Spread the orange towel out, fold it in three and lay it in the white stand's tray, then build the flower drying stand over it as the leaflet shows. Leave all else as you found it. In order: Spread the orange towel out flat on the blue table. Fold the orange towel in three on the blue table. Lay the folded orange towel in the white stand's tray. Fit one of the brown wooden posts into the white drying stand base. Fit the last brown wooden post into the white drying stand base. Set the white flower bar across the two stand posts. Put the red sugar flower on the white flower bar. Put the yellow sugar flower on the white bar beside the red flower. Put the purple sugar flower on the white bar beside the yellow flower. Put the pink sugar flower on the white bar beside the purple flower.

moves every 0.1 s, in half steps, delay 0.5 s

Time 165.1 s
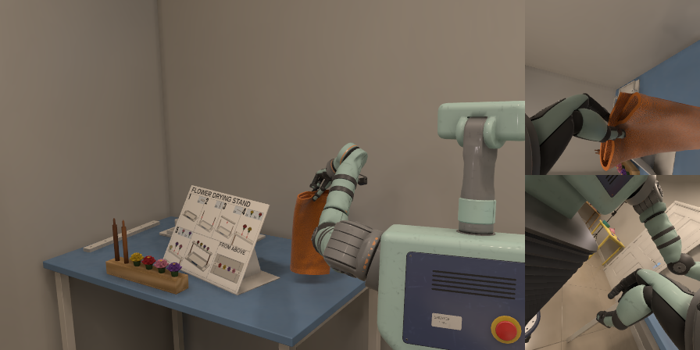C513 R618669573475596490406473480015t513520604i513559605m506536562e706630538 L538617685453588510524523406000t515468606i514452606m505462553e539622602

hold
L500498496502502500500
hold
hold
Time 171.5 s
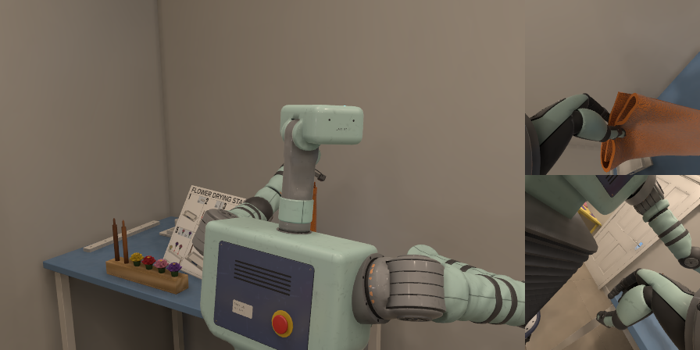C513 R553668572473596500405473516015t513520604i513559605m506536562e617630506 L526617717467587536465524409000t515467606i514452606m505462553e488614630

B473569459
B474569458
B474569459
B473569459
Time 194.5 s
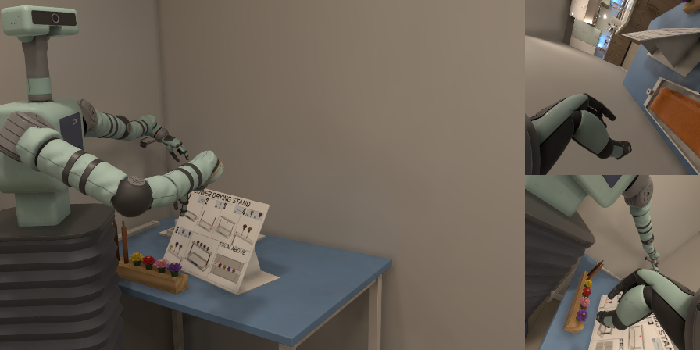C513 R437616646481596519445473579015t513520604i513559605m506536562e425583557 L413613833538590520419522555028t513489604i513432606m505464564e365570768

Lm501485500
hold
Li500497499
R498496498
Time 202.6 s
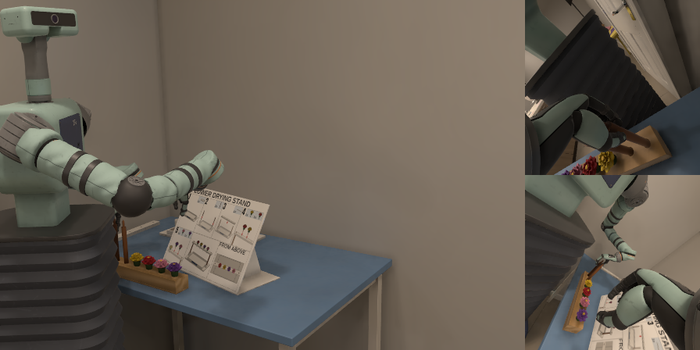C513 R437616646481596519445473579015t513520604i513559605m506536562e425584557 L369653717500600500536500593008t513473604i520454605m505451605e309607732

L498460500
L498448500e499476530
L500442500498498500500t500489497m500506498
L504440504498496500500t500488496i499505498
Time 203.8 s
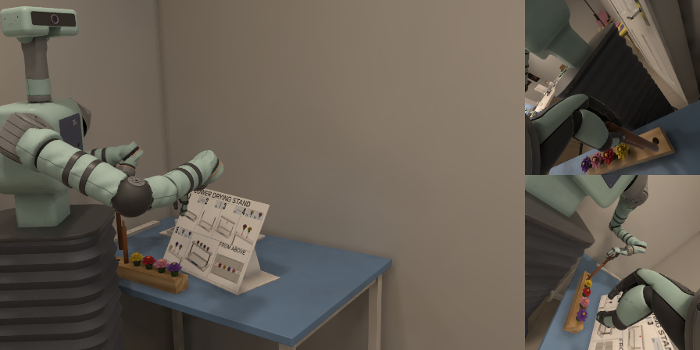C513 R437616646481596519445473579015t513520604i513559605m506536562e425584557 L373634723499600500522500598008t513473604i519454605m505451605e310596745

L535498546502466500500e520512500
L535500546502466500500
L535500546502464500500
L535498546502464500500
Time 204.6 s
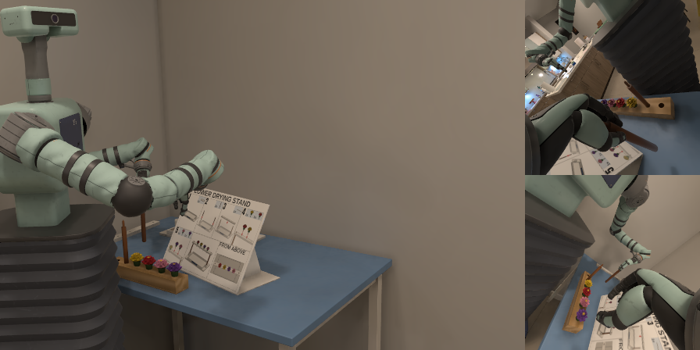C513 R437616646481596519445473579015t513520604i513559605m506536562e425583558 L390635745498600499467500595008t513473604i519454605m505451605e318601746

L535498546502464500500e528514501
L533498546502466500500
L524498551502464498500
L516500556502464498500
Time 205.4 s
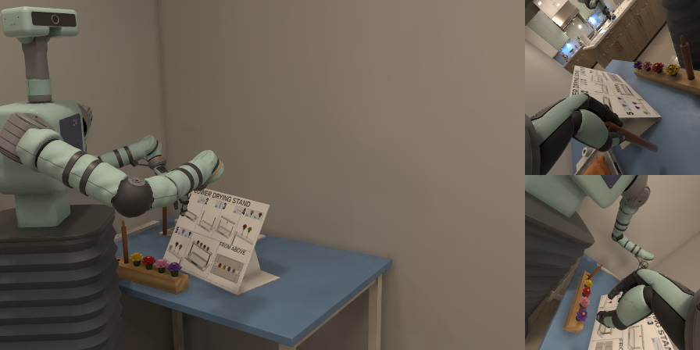C513 R437616646481596519445473579015t513520604i513559605m506536562e425584557 L406636768498600498422500563008t513473604i519454605m505451605e330605748

L497500564502464500500e515498506
L495500566502464500500e517498508
L497500566504464500500
L497498566504464500500
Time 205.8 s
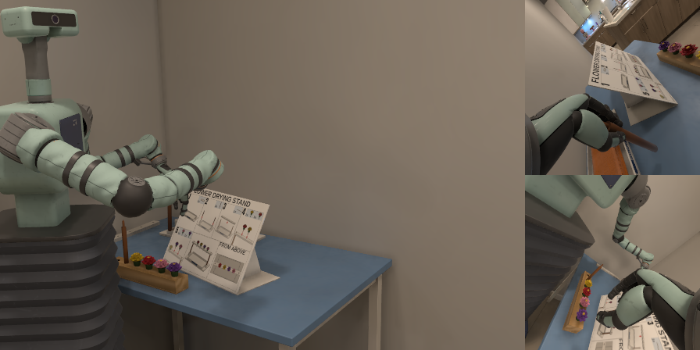C513 R437616646481596519445473579015t513520604i513559605m506536562e425584557 L407636782498600498408499539008t513473604i519454605m505451605e333606748

L497498566504466500500
L497498566504464500500t499488496
L497498566502464500500
L495498566502464500500
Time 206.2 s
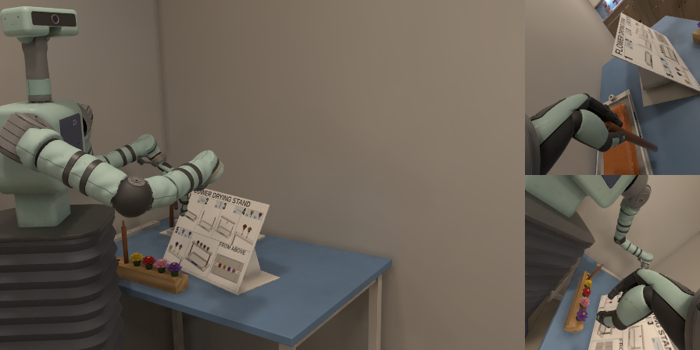C513 R437616646481596519445473579015t513520604i513559605m506536562e425584557 L406637797499600498401499512007t513473604i519454605m505451605e337605750

L497498566504464500500
L497498566504464500500
L496498568504464500500
L497498566504464500500
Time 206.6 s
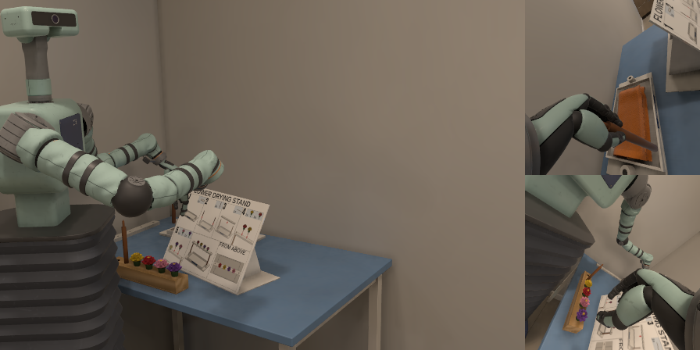C513 R437616646481596519445473579015t513520604i513559605m506536562e425584557 L406638813499600498401499485007t512473604i519454605m505451605e342602753

L497498562504466500500
L496498558502468500500
L497496544502476500500
L499494528504484502500
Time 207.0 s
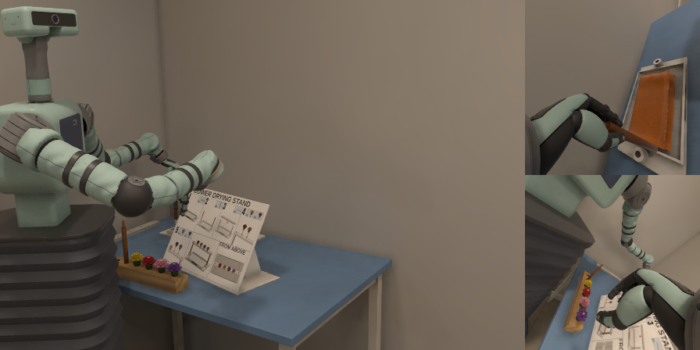C513 R437616646481596519445473579015t513520604i513559605m506536562e425584557 L406638828500600498409499459007t512473604i519454605m505451605e348597758

L499494512
L496496502502498500500
hold
hold
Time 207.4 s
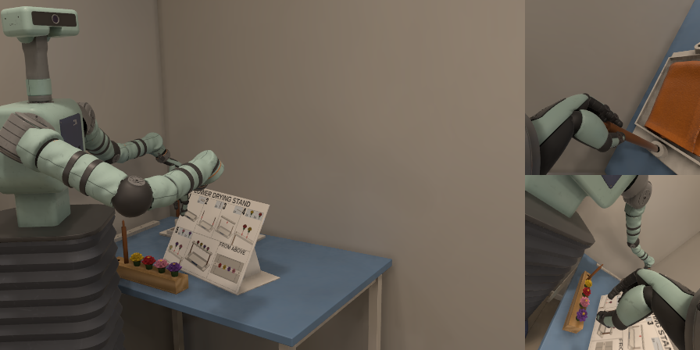C513 R437616646481596519445473579015t513520604i513559605m506536562e425584557 L406639841501600498421500439007t512473604i519454605m505451605e357590762

hold
hold
hold
hold
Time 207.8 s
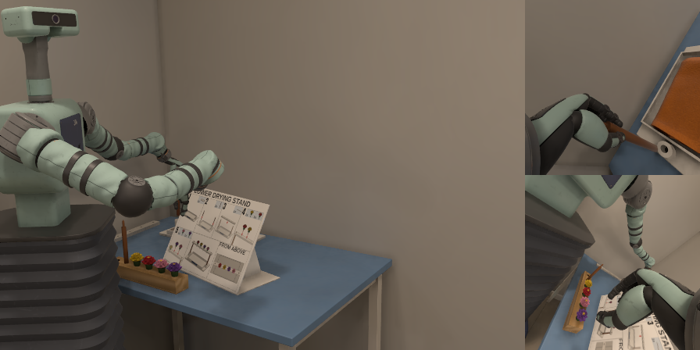C513 R437616646481596519445473579015t513520604i513559605m506536562e425584557 L405639843500600500423500436007t512473604i519454605m505451605e358589763

L498494496
L496494496
L496494496
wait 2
L498496496
L499496494
L497498490
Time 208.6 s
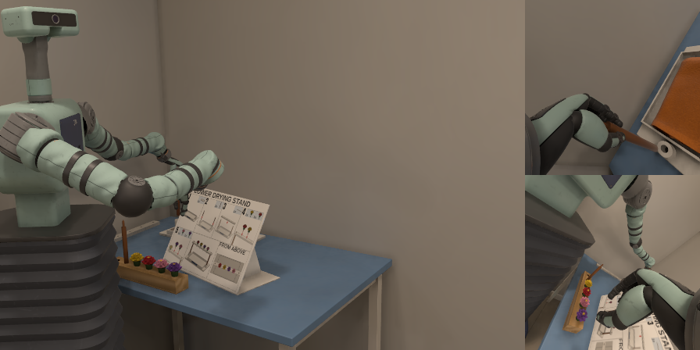C513 R437616646481596519445473579015t513520604i513559605m506536562e425584557 L405639843500600500423500436007t512473604i519454605m505451605e358589763

L497498488
L497496490
L499496490
L499498490
L499500490
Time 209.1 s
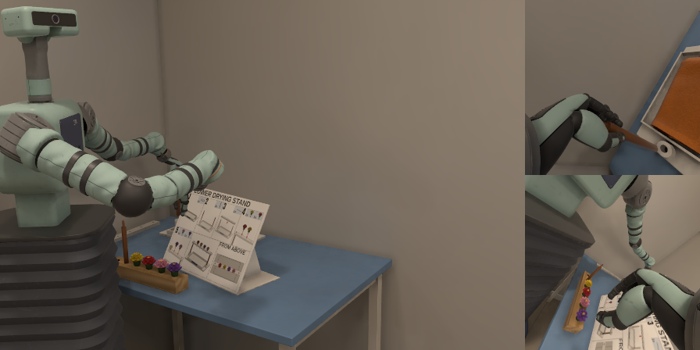C513 R437616646481596519445473579015t513520604i513559605m506536562e425584557 L406639842500600500423500436007t512473604i519454605m505451605e357590762

L499498490
L499496490
L499498490
L499502492
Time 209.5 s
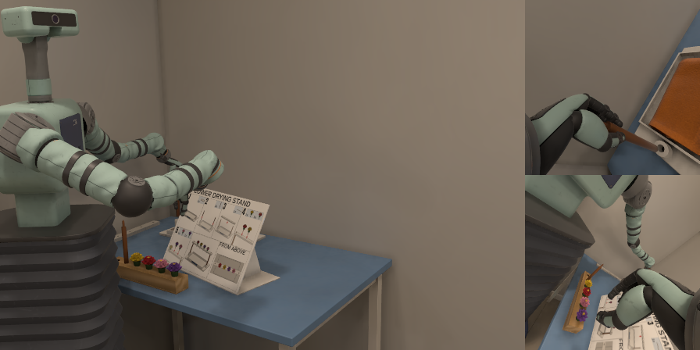C513 R437616646481596519445473579015t513520604i513559605m506536562e425584557 L406639840500600500423500436007t512473604i519454605m505451605e355592761

L496506496
L496506498
L498506498
L498508498
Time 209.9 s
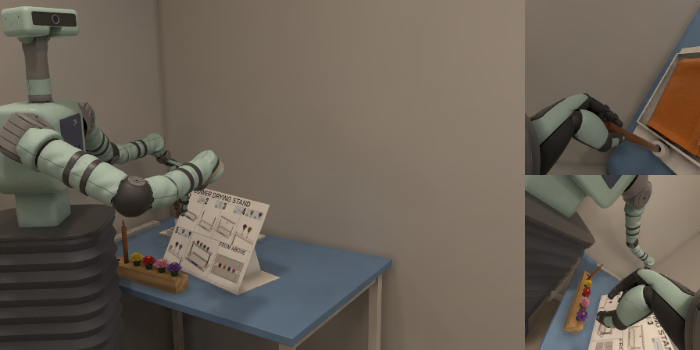C513 R437616646481596519445473579015t513520604i513559605m506536562e425584557 L406640839500600500423500436007t512473604i519454605m505451605e354594760

L498506496
L498508496
L496512498
L496496500
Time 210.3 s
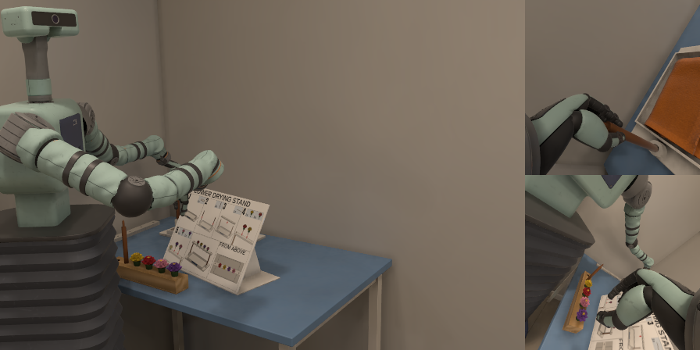C513 R437616646481596519445473579015t513520604i513559605m506536562e425584557 L406642838500600500423500436007t512473604i519454605m505451605e354594760

hold
hold
hold
hold
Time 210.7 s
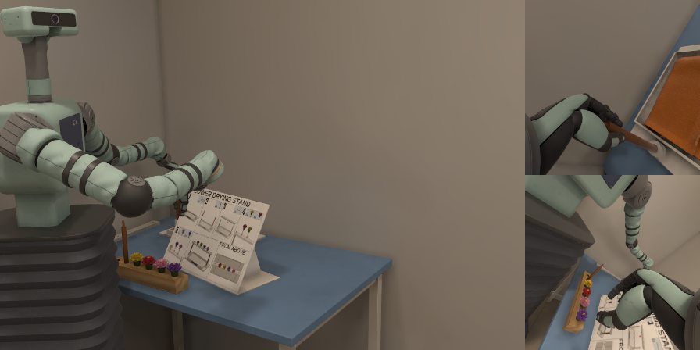C513 R437616645481596519445473579015t513520604i513559605m506536562e425584557 L406643838500600500423500436007t512473604i519454605m505451605e355594760

hold
L498492496
L498486498
L498480500
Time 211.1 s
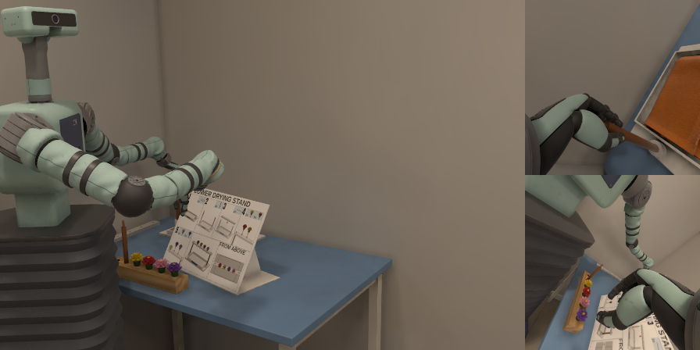C513 R437616646481596519445474579015t513520604i513559605m506536562e425584557 L406643839500600500423500436007t512473604i519455605m505451605e355594760

L498478504
L495482509
L494486513
L497490512
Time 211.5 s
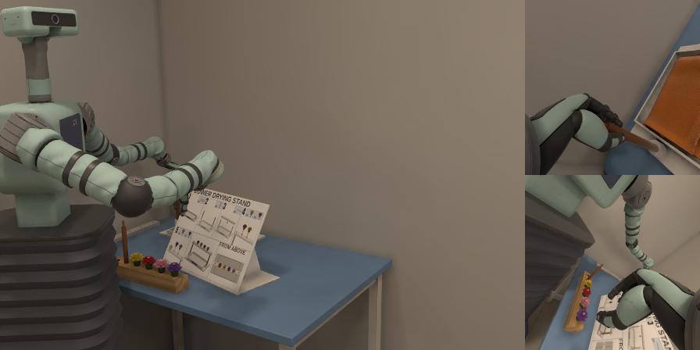C513 R437616645481596519445473579015t513520604i513559605m506536562e425584557 L406642838500600500423500436007t512473604i519455605m505451605e354594760

L497494508
Lt501487497
L496496500
L496496498
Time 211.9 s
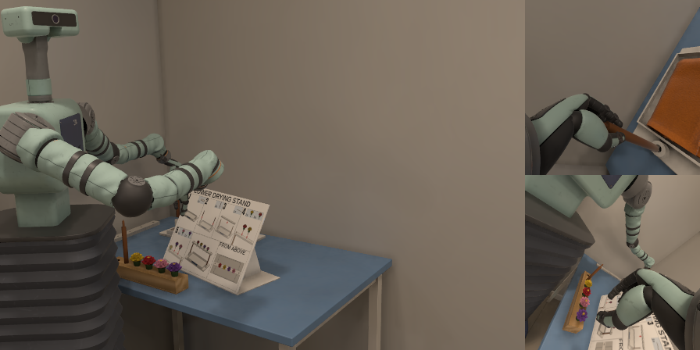C513 R437616646481596519445473579015t513520604i513559605m506536562e425584557 L406639840500600500423500436007t512473604i519455605m505451605e355591761

hold
hold
hold
hold
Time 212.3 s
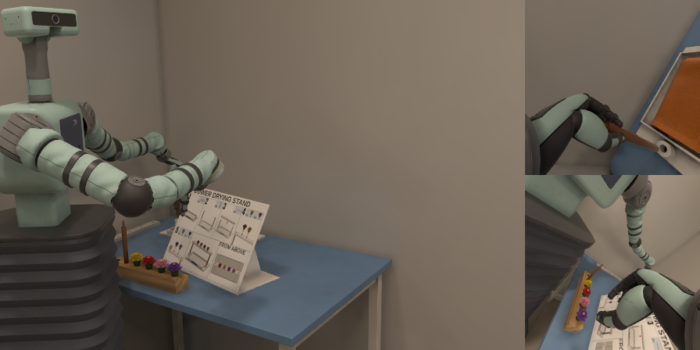C513 R437616646481596519445473579015t513520604i513559605m506536562e425584557 L405639842500600500423500436008t512473604i519455605m505451605e357589762

L498496496
L499496492
L497498490
L497498490
L497498490
L497498490
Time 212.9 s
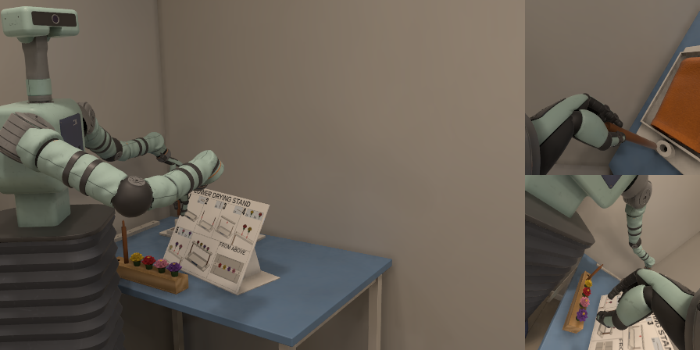C513 R437616646481596519445473579015t513520604i513559605m506536562e425584557 L405639842500600500423500436007t512473605i519455605m505451605e357590762

L497498490
L497498490
L499498490
L499498490
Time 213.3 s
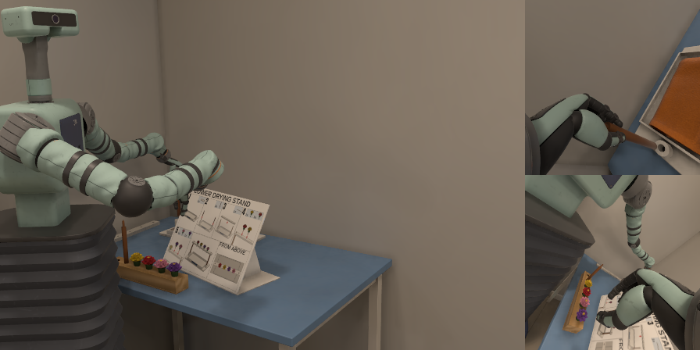C513 R437616646481596519445473579015t513520604i513559605m506536562e425584557 L405639841500600500423500436007t512473605i519455605m505451605e355592761

L497500492
L496504496
L498506498
L498506496
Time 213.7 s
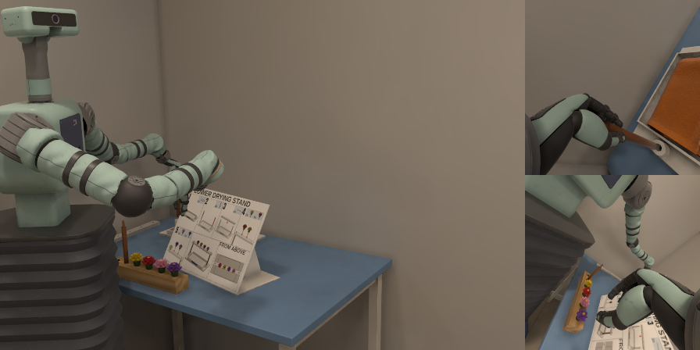C513 R437616646481596519445473579015t513520604i513559605m506536562e425584557 L405640839500600500423500436007t512473605i519455605m505451605e353593760

L498506496
L498506498
L498506498
L496506498t501487495
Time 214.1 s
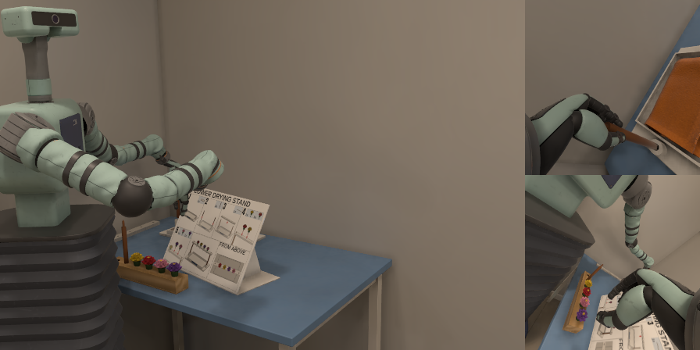C513 R437616646481596519445473579015t513520604i513559605m506536562e425584557 L405641838500600500423500436007t512473605i519455605m505451605e353594760

L496508498
L498506498
L500506498
L498506496
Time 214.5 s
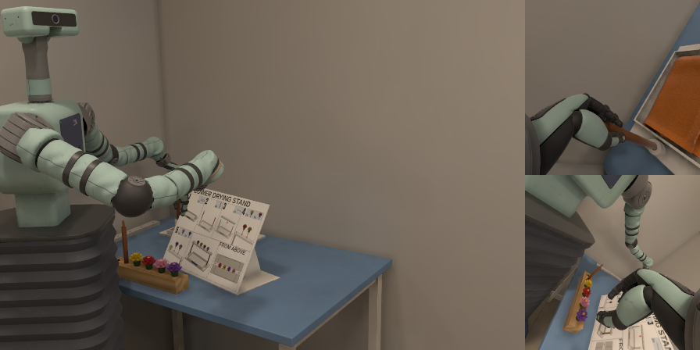C513 R437616646481596519445473579015t513520604i513559605m506536562e425584557 L405643838500600500423500436007t512473605i519455605m505451605e354595759

L498506496
L498506498
L498506498
L496506498
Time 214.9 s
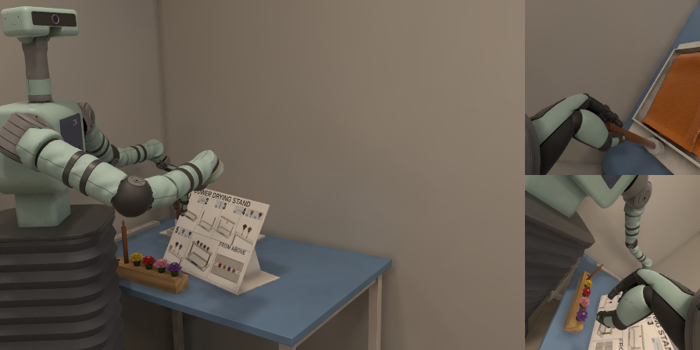C513 R437616646481596519445473579015t513520604i513559605m506536562e425584557 L405646838500600500423500436007t512473604i519454605m505451605e355595759

L496506496
L498508496
L498506498
hold
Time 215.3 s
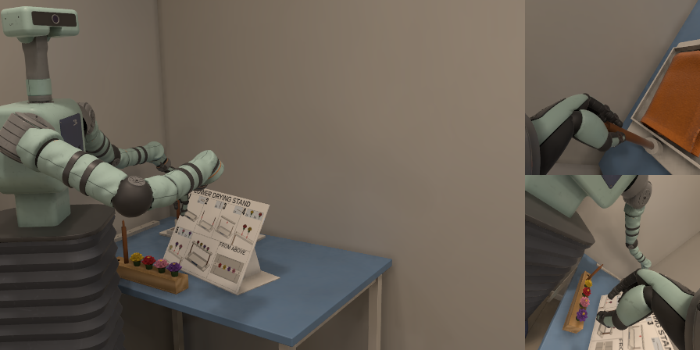C513 R437616646481596519445473579015t513520604i513559605m506536562e425584557 L405648838500600500423500436007t512473604i519454605m505451605e356595759

hold
Lt501490497i499504499m500506498
Lt500497499i500501499m500502499
Lt500501500i500499500m500499500
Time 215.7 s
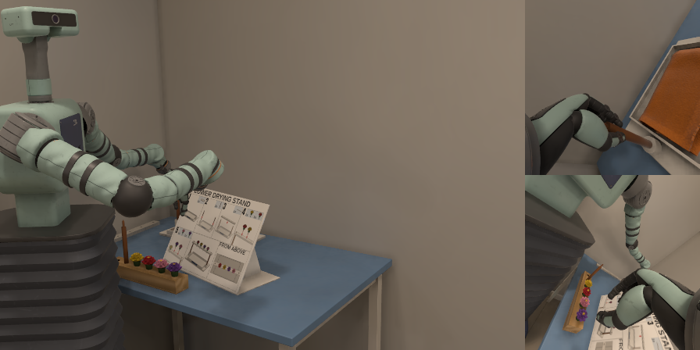C513 R437616646481596519445473579015t513520604i513559605m506536562e425584557 L405651838500600500423500436007t512473604i519455605m505451605e357595759

Lt500501500i500499500m500499500
Lt500502500i500498500m500498500
Lt500502500i500497500m500498500
Lt500506500i500492500m500494500
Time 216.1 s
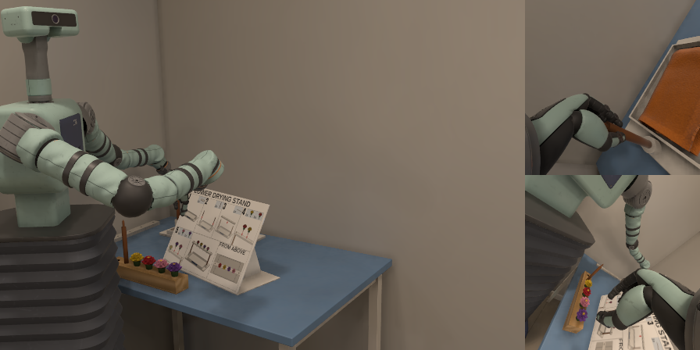C513 R437616646481596519445473579015t513520604i513559605m506536562e425584557 L405651838500600500423500436008t512473604i519454605m505451605e357595759

Lt500511500i500486500m500489500
Lt500509500i500486500m501489500
hold
Lt501502500
hold
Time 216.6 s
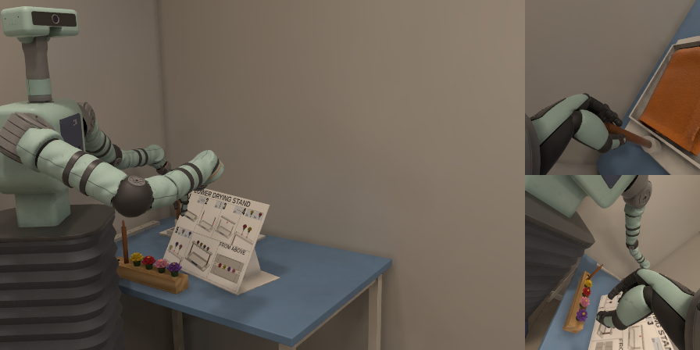C513 R437616646481596519445473579015t513520604i513559605m506536562e425584557 L405651838500600500423500436015t512477604i520450605m505447605e357595759

L498494496
L498482498
L498468498
L498446496
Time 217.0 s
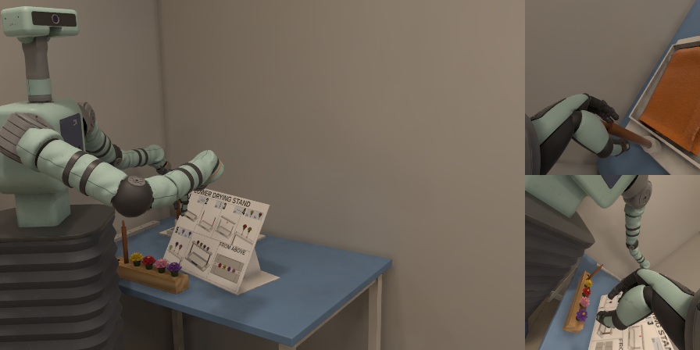C513 R437616646481596519445473579015t513520604i513559605m506536562e425584557 L405651838500600500423500436036t512485604i520437605m505437605e357595759

L497430494
L494432483500506498500
L491442469500516500500
L488462448498524500500
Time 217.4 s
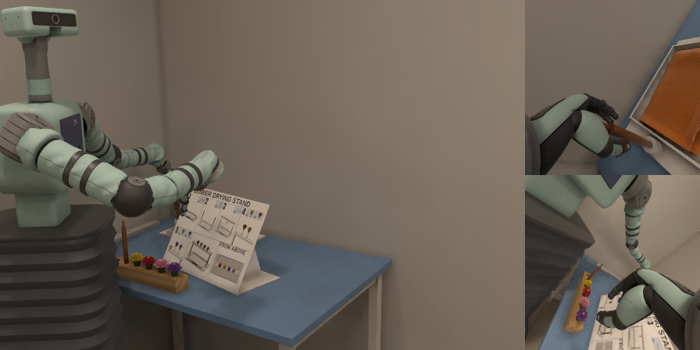C513 R437616646481596519445473579015t513520604i513559605m506536562e425584557 L405648838500600500423500436036t513485604i520436605m506436605e356595759

L483478434498530500500
L482486426498534500500
L482490424498536498500
L482490424498536498500
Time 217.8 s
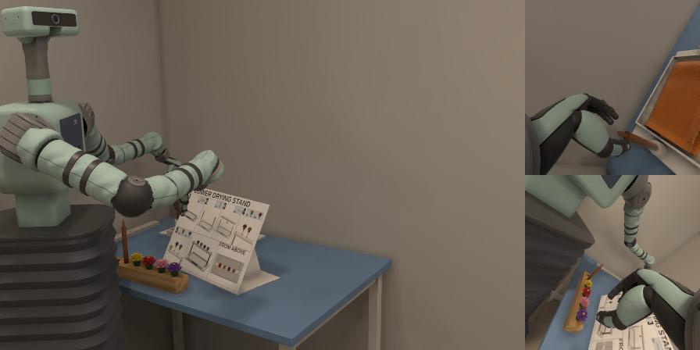C513 R437616646481596519445473579015t513520604i513559605m506536562e425584557 L405635835500600500419500441036t513485604i520436605m506436605e348595759

L482490424498536500500e462516478
L482490424498536500500
L482490424498536500500
L482490424498536500500
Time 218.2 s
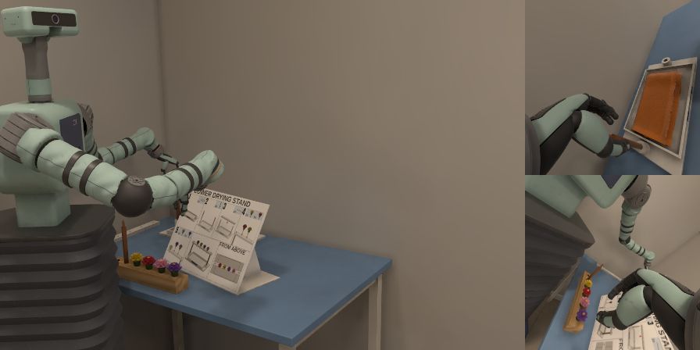C513 R437616646481596519445473579015t513520604i513559605m506536562e425584557 L401631819500600500407500462036t513485604i520436605m506436605e337600754

L483490422498536500500
L483490422498536500500
L482490424498536500500e472500483
L482490424498536498500
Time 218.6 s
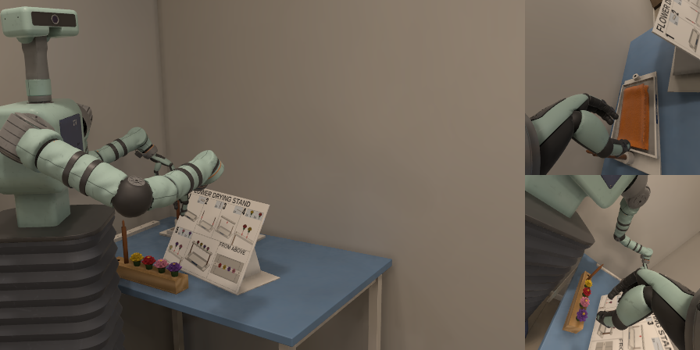C513 R437616646481596519445473579015t513520604i513559605m506536562e425584557 L398630803500600500401500488036t513485604i520436605m506436605e327602750

L484492424498536498500
L484496426498536500500
L484498426498536500500e477498487
L482502426498536500500e481502486
